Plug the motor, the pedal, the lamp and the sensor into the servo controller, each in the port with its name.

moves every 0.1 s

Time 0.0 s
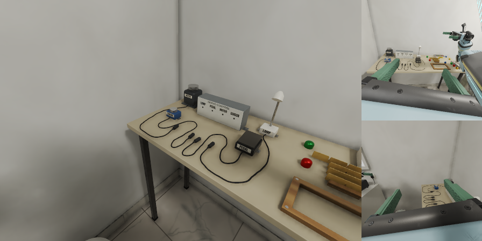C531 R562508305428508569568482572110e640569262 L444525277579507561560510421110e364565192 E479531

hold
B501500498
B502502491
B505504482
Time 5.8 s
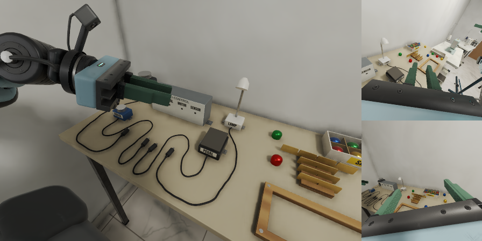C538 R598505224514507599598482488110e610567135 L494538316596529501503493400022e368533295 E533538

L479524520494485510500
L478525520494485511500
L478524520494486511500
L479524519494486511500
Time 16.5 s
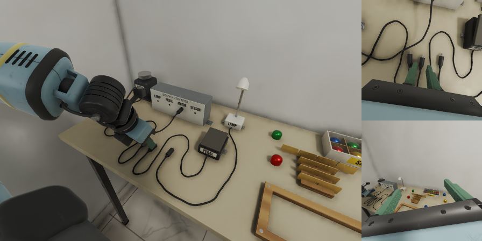C538 R598505224514508599598482488110e610567135 L475592339524591534581500442023e390517312 E533538

L504516505
L502513503
L501507502
L501503501
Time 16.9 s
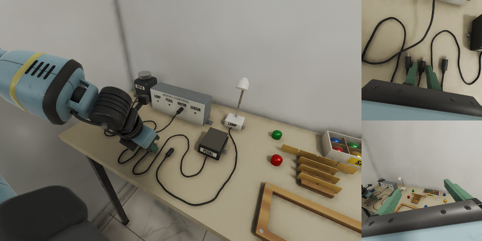C538 R598505224514508599598482488110e610567135 L476598341524591534582500442023e393518315 E533538

hold
L500500500
L499500500500500500477
hold
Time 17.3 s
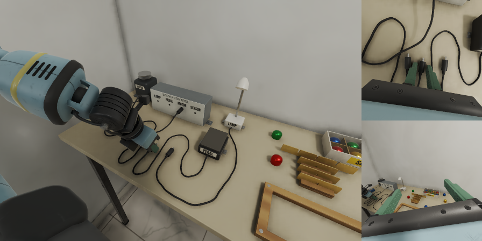C538 R598505224514508599598482488110e610567135 L477599342524591534582500442018e393518315 E533538

L500500500
hold
hold
hold
L500490499
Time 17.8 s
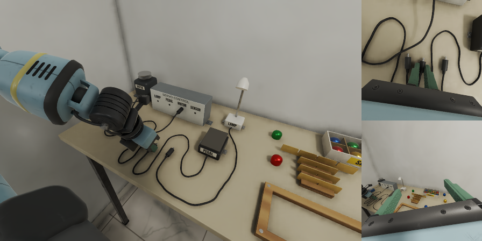C538 R598505224514508599598482488110e610567135 L476599342524591534582500442013e393518315 E533538

L499478499
L499465499
L499460503
L501465518500499501500
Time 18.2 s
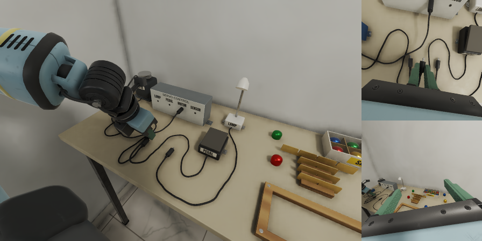C538 R598505224514508599598482488110e610567135 L476583343524591534582500443013e390515311 E533538

L504478535500497501500
L506491546500496500500
L507499549500496499500
L507503549500496500500
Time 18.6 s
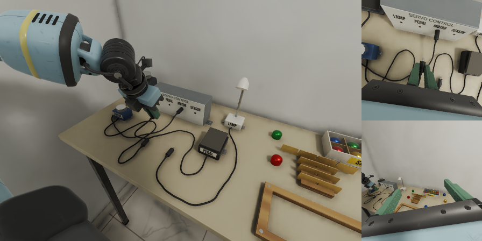C538 R598505224514508599598482488110e610567135 L479580362522591535585500447013e397510313 E533538

L508506548501496500500
L510511540
L510515530
L507514519
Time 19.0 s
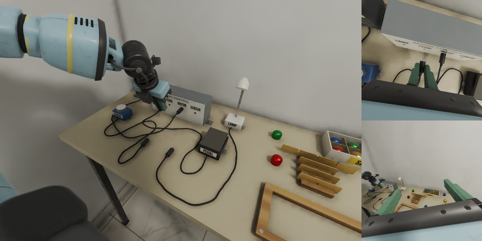C538 R598505224514508599598482488110e610567135 L483585378521591536586500449013e408511320 E533538

L504510510e508507507
L503506505
L501503503
L501501501
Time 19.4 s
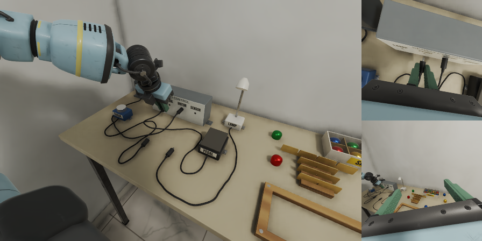C538 R599505224514508599598482488110e610567135 L484587380521591536586500449013e410513322 E533538

hold
hold
hold
L502501503500499500500
L504501506499499500500
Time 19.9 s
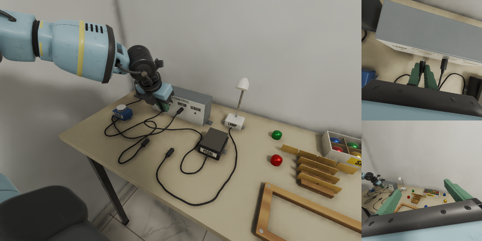C538 R599505224514508599598482488110e610567135 L484587380521591536587500450013e411513322 E533538

L504501507
L504501506
L504500507
L504500507
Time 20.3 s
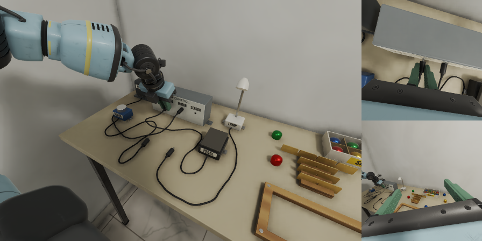C538 R599505224514507599598482488110e610567135 L486588383520591535587500450013e414513324 E533538

L505500509
L506500510
L506500510
L505500509
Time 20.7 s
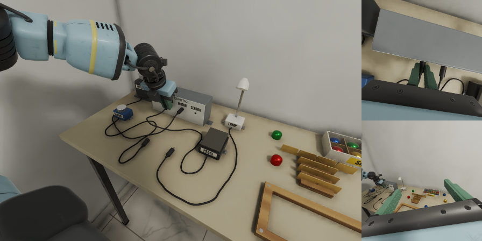C538 R599505224514507599598482488110e610567135 L487588385520592534587500450013e416514325 E533538

hold
hold
hold
L502501503
L500501499
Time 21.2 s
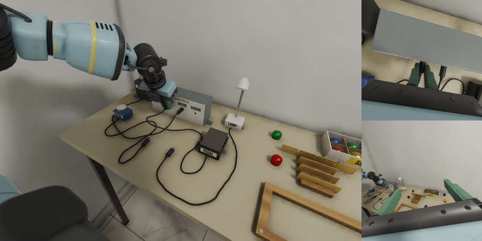C538 R599505224514508599598482488110e610567135 L487588385520592535587500450013e416514324 E533538

L500501498
hold
L500500498500500500500
hold
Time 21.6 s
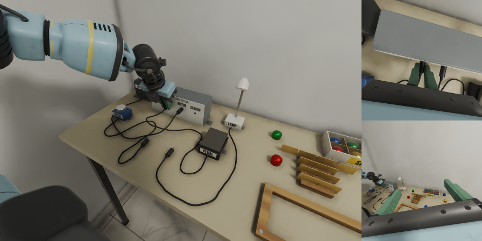C538 R599505224514508599598482488110e610567135 L486588384520591536587500451013e415513323 E533538

hold
L500500498500500500510
hold
hold
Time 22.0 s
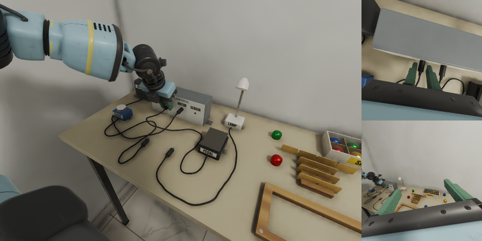C538 R599505224514508599598482488110e610567135 L486588384520591536587500451023e415513323 E533538

hold
L499499500
L497491495
L495482486
L495482470
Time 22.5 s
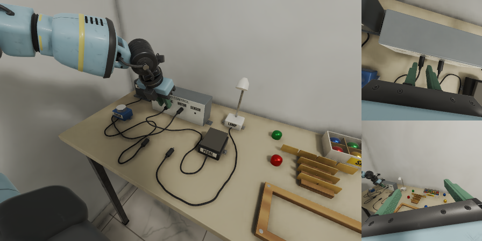C538 R599505224514508599598482488110e610567135 L485583380521591536587500451023e412511322 E533538

L497488456499501500500e479492487
L501498449e482495489
L504506446500501500500
L505510444500502500500
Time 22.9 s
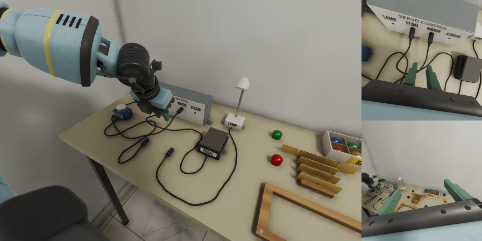C538 R598505224514508599598482488110e610567135 L486582357521591536586500449023e405508317 E533538

L505510445
L505510449499501500500
L504508455499501500500
L503506467
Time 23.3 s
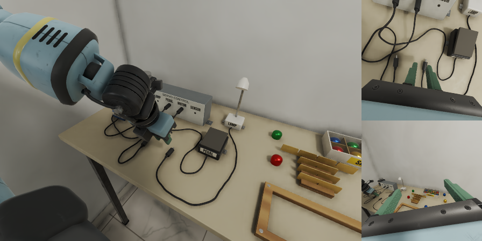C538 R598505224514508599598482488110e610567135 L487586336522591536585500448023e405504315 E533538

L502504479
L501502489
L501501495
L501501498500501500500
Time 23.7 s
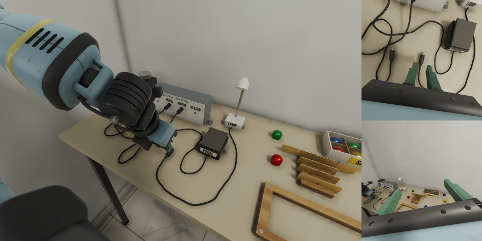C538 R598505224514508599598482488110e610567135 L488587332522591535585500448023e407503315 E533538

hold
hold
hold
L502508505
L505517510499499501500
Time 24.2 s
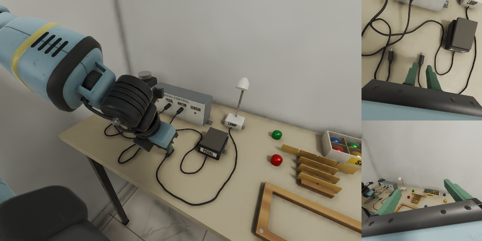C538 R598505224514508599598482488110e610567135 L489590333522591535585500447023e408504316 E533538

L505520510
L505519508
L503516505
L502513503
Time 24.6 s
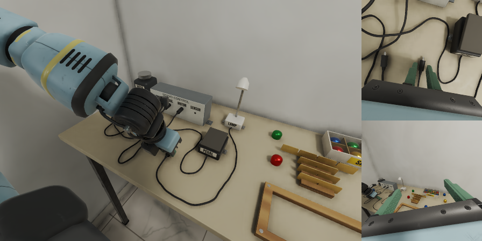C538 R598505224514508599598482488110e610567135 L490597336521591535585500448023e413507320 E533538

L501508502
hold
L500501500
L500500500500500500477
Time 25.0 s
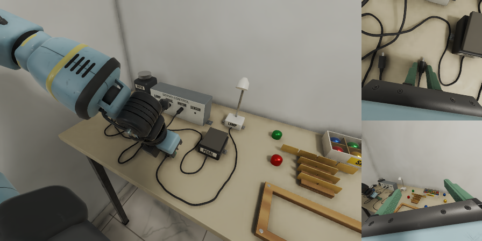C538 R598505224514508599598482488110e610567135 L491599337521591535585500448023e414508321 E533538

hold
hold
hold
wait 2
L500489500
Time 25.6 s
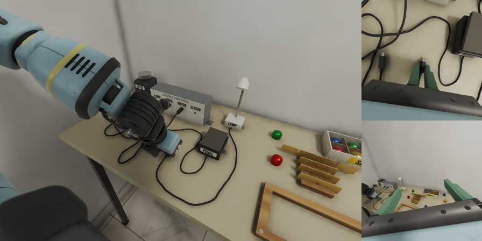C538 R598505224514508599598482488110e610567135 L491599337521591535585500448013e414508321 E533538

L499477499
L498464500
L496457504
L489466520500499500500
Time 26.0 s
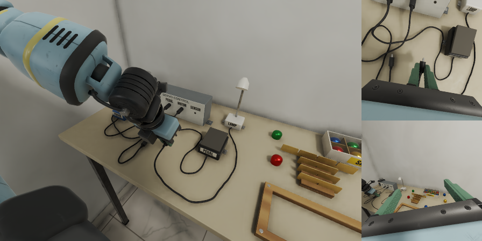C538 R598505224514508599598482488110e610567135 L490587337521591535585500448013e408502315 E533538

L482482536
L478494545500499500500
L477499547
L477501547501499500500
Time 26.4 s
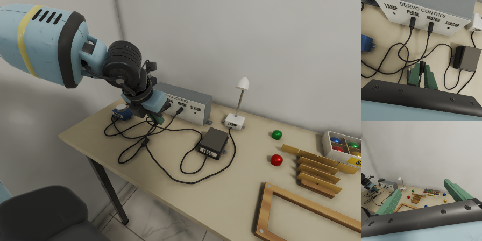C538 R598505224514508599598482488110e610567135 L481580355521592534586499449013e399507313 E533538

L477501547e490517503
L477503548501499500500
L479505546
L488510541
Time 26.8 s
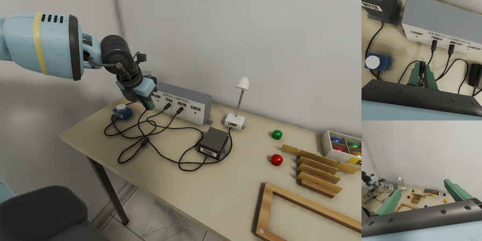C538 R598505224514508599598482488110e610566135 L471581375521591535586499450013e397513315 E533538

L497515534
L503515523
L504511513
L503506505
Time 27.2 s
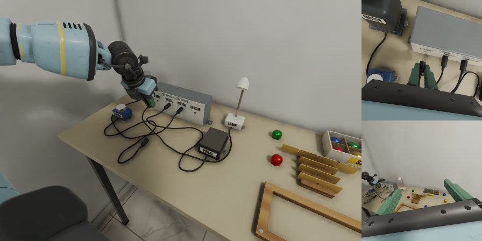C538 R598505224514508599598482488110e610566135 L471587386521591535586500450013e402515319 E533538

L502503502
hold
hold
hold
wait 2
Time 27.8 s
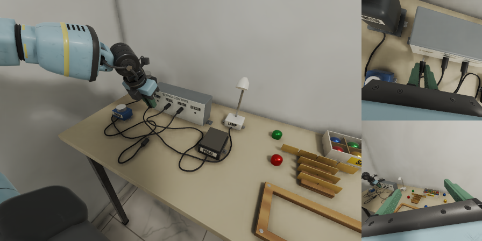C538 R598505224514508599598482488110e610566135 L471587387521591535586500450013e403515320 E533538

L502499504500499500500
L504499507
L505500508
L505500507
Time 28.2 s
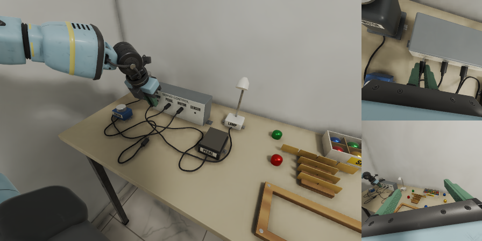C538 R598505224514508599598482488110e610566135 L473587389520591535587500451013e406515321 E533538

L504499507
L504500507501500500500
L505500509
L505500511
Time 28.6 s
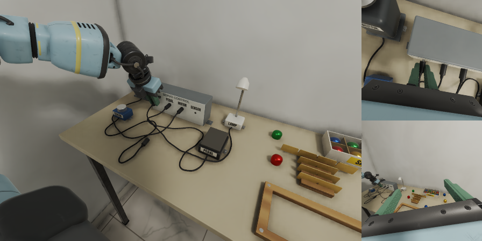C538 R598505224514507599598482488110e610566136 L474587391520592535587500451013e409515323 E533538

L505500511
L505500512
hold
hold
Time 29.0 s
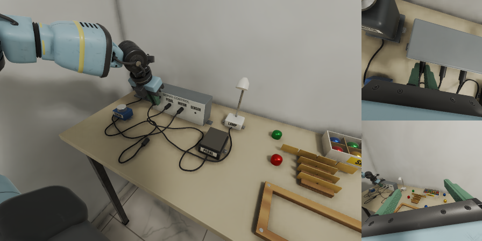C538 R598505224514507599598482488110e610566136 L475587392519592534587500450013e410516323 E533538

hold
L501500504
L499500500
L499500499
L499500499
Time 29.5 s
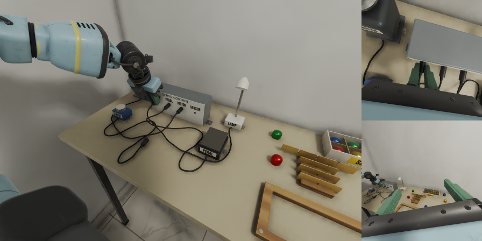C538 R598505224514508599598482488110e610566135 L474587391520591536587500450013e408515322 E533538

hold
hold
L499500499500500500510
hold
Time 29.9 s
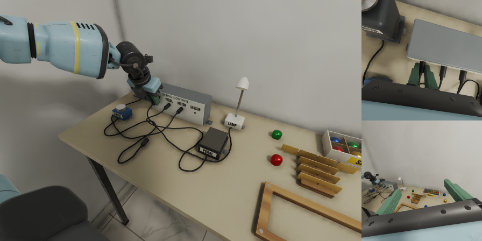C538 R598505224514508599598482488110e610566135 L474587391521591536587500450021e408515322 E533538

hold
hold
L499495497
L496486491
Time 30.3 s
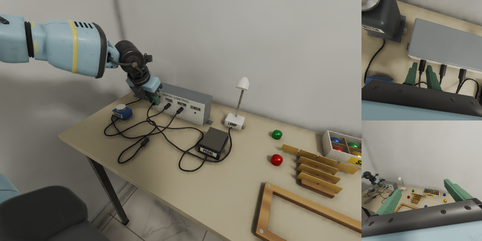C538 R598505224514508599598482488110e610566135 L474586390520591536587500450023e407515321 E533538

L493482480
L491483466500499500500e474496485
L492492455499498500500
L494502450499497500500
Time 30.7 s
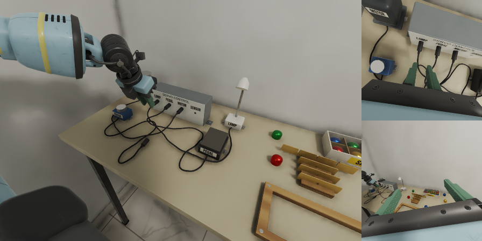C538 R598505224514508599598482488110e610566135 L470580374520591536588500452023e397513315 E533538

L495509447500497500500
L496511447500497500500
L496510450
L496509454499498500500
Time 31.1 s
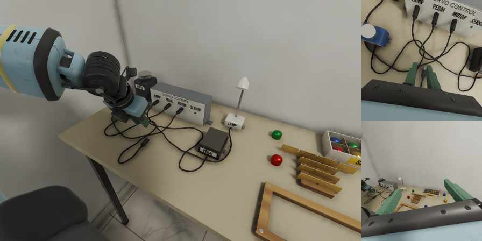C538 R598505224514508599598482488110e610567135 L468585352519591538590500456023e388515310 E533538

L497507464499498500500e489509495
L498505476e494507498
L499503486
L499502493
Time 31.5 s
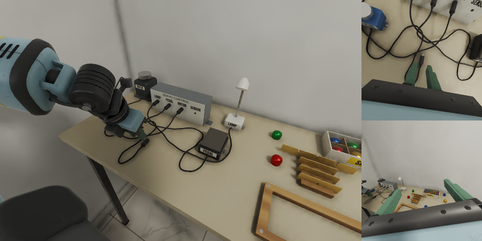C538 R599505224514508599598482488110e610567135 L467587343518591538590500457023e384519308 E533538

L499501497
hold
hold
hold
L503509505500499500500
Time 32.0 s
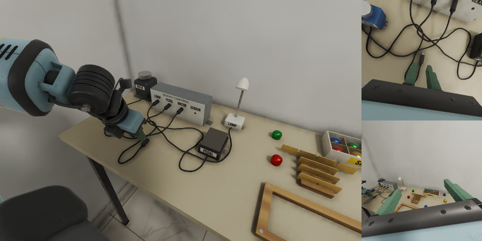C538 R599505224514508599598482488110e610567135 L467587342518591537590500457023e384519308 E533538

L505517509
L505521510500499501500
L503519508
L502516505
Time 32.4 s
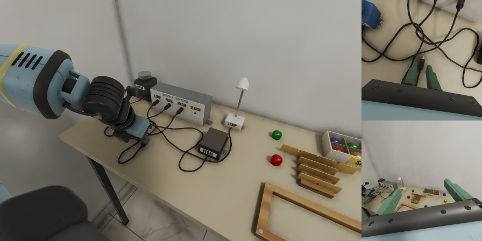C538 R599505224514508599598482488110e610567135 L469595346517591538591501458023e389517312 E533538

L502513504
L501508503
hold
hold
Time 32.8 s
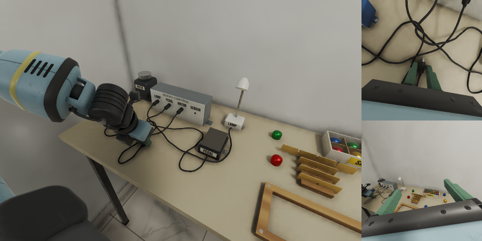C538 R599505224514508599598482488110e610567135 L470599347517591538591501458023e391518314 E533538

L500500500500500500477
hold
hold
hold
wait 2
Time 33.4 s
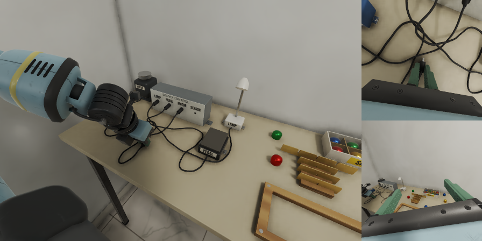C538 R599505224514508599598482488110e610567135 L470599348517591538591501458013e391518314 E533538

L500490499
L500477499
L501463499
L505458500
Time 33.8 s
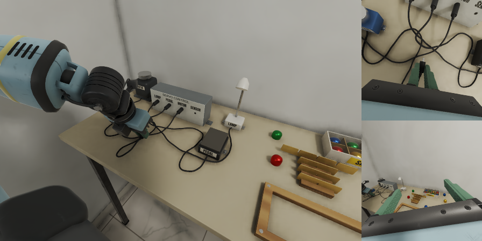C538 R599505224514508599598482488110e610567135 L470587347517591538591500458013e389516311 E533538

L520467507500501500500
L536481514500503500500
L546494518500504500500
L550500519500504500500
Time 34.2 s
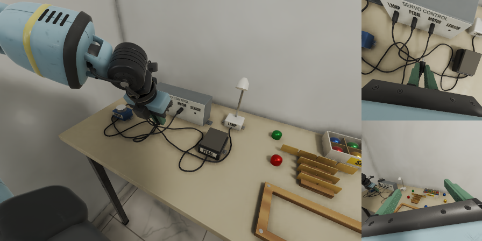C538 R599505224514508599598482488110e610567135 L486580353518591537589501455013e403505314 E533538

L549503519500504499500
L547505519500503499500e544505518
L539511521500502499500e533519520
L528516522e522526519
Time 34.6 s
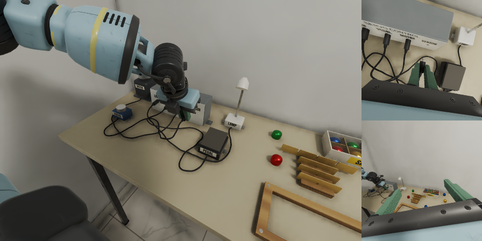C538 R598505224514508599598482488110e610566135 L505583361520591535587500451013e422506322 E533538

L515515518501501500500e513523514
L507511511e505515508
L502506506e501511505
L501503503e498508503
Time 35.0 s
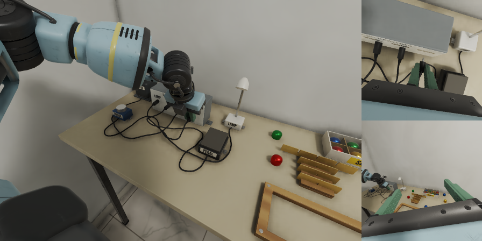C538 R598505224514508599598482488110e610567135 L508587366520591536587501450013e426514326 E533538

L500501502
hold
hold
hold
L502500503500500499500
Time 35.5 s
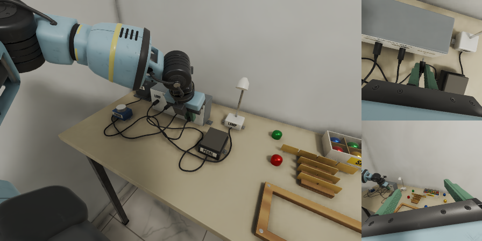C538 R598505224514508599598482488110e610566135 L508587366520591536587500450013e426515327 E533538

L504500506
L505500507500501499500
L504500507
L503501507
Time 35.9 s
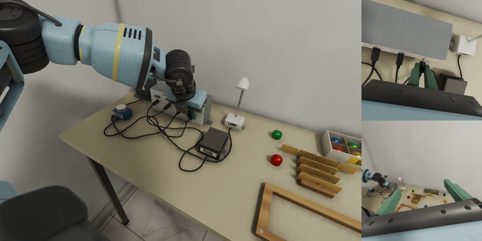C538 R598505224514508599598482488110e610566135 L510587369521591536586499450013e427516327 E533538

L504500508
L505500510
L506501511
L506501511
